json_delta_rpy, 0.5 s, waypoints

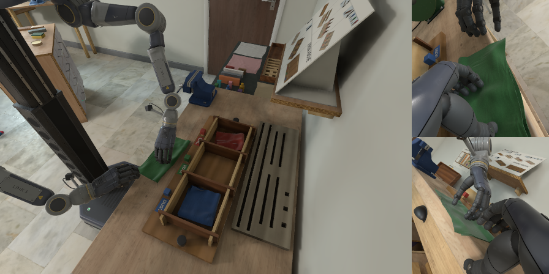R 428 -143 17, 39 58 -71, 40 59 70, 59, tips 15 10 124, 21 84 125, 4 84 125, -13 85 121, -27 87 109. L 498 12 15, 0 -1 -100, -7 100 -1, 61, tips 16 -9 124, 21 -86 125, 4 -86 125, -13 -85 122, -27 -88 109. Base. Camera 851 -439 720, -23 64 -74, 94 35 1

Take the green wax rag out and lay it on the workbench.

{"right": {"position": {"x": 0.1, "y": 0.2, "z": 0.0}, "thumb": {"thumb_x": 0.0, "thumb_y": -0.3, "thumb_z": 0.0}, "index": {"index_x": -0.1, "index_y": -0.5, "index_z": 0.0}, "middle": {"middle_x": 0.0, "middle_y": -0.5, "middle_z": 0.1}, "ring": {"ring_x": 0.1, "ring_y": -0.4, "ring_z": 0.0}, "little": {"little_x": 0.1, "little_y": 0.0, "little_z": 0.0}}, "left": {"position": {"x": -7.7, "y": 4.5, "z": -3.0}, "rotation": {"roll": 0.5, "pitch": 0.0, "yaw": -8.2}, "grip": 0.65, "thumb": {"thumb_x": -0.5, "thumb_y": 1.9, "thumb_z": 0.0}, "index": {"index_x": 0.1, "index_y": 0.2, "index_z": 0.0}, "middle": {"middle_x": 0.7, "middle_y": 0.7, "middle_z": 0.7}, "ring": {"ring_x": 0.0, "ring_y": 0.3, "ring_z": 0.0}, "little": {"little_x": 0.1, "little_y": 0.0, "little_z": 0.0}}, "base": {"forward": 0.0, "left": 0.1, "turn_left": 0.0}}
